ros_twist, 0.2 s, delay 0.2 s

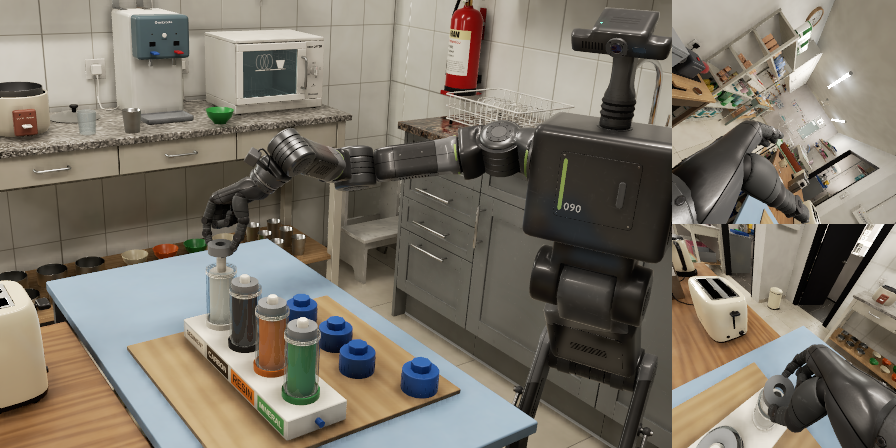R 521 -595 1051, 35 2 -93, 6 -100 0, 27, tips 15 17 124, 15 74 125, 7 45 63, -10 42 56, -22 42 51. L 517 218 1237, 31 -94 16, -94 -32 -5, 96, tips 15 12 123, 21 -106 124, 4 -106 125, -13 -107 122, -28 -104 102. Base. Camera 1593 293 1610, -81 -47 -35, -52 85 4

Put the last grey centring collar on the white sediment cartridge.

right_twist: {linear: {x: 0.001, y: 0.002, z: -0.037}, angular: {x: 0.00, y: 0.00, z: 0.00}}
right_gripper: {position: 0.012}
right_thumb: {thumb_x: 0.000, thumb_y: 0.000, thumb_z: 0.000}
right_index: {index_x: 0.000, index_y: 0.000, index_z: 0.000}
right_middle: {middle_x: 0.000, middle_y: 0.000, middle_z: 0.000}
right_ring: {ring_x: 0.000, ring_y: 0.000, ring_z: 0.000}
right_little: {little_x: 0.000, little_y: 0.000, little_z: 0.000}
left_twist: {linear: {x: 0.000, y: 0.000, z: 0.000}, angular: {x: 0.00, y: 0.00, z: 0.00}}
left_gripper: {position: 0.096}
left_thumb: {thumb_x: 0.000, thumb_y: 0.000, thumb_z: 0.000}
left_index: {index_x: 0.000, index_y: 0.000, index_z: 0.000}
left_middle: {middle_x: 0.000, middle_y: 0.000, middle_z: 0.000}
left_ring: {ring_x: 0.000, ring_y: 0.000, ring_z: 0.000}
left_little: {little_x: 0.000, little_y: 0.000, little_z: 0.000}
cmd_vel: {linear: {x: 0.000, y: 0.000}, angular: {z: 0.00}}
